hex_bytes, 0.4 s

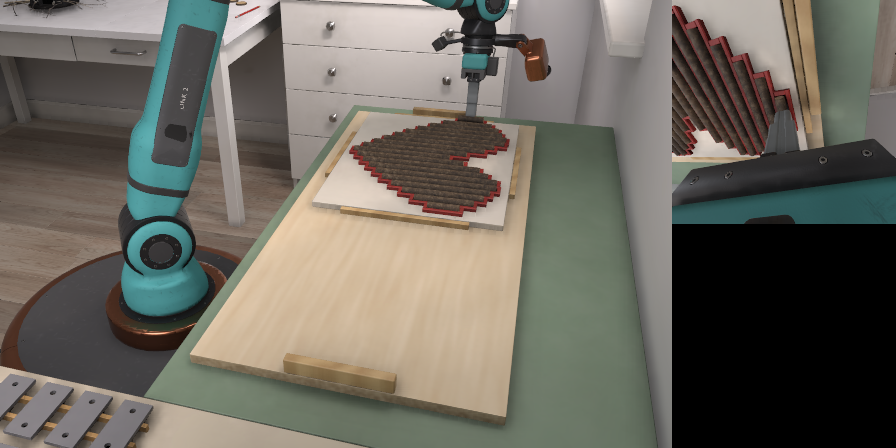R 276 545 1337, -5 98 -19, 28 20 94, 0. Camera 603, -1 52 85, 100 2 0

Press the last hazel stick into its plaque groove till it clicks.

80C7F2850800800800FF0
